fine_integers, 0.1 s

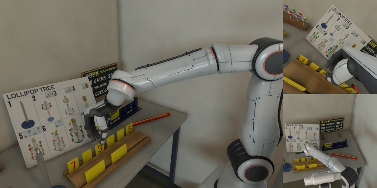R 508 337 92, -1 0 -100, 99 17 -1, 18, tips 21 47 176, 34 86 178, 9 87 178, -14 57 94, -31 56 84. Base. Camera -59 599 562, 69 -60 -41, -65 -76 1
50848,33657,9194,-20170,-23977,78,1835,2128,4663,17629,3354,8605,17805,886,8652,17774,-1377,5717,9417,-3058,5573,8438,0,0,0

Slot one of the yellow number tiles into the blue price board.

50973,33695,7605,-20175,-23974,55,1013,2125,5026,17628,3351,8169,17797,887,8199,17773,-1382,5717,9421,-3050,5596,8396,-15,0,0
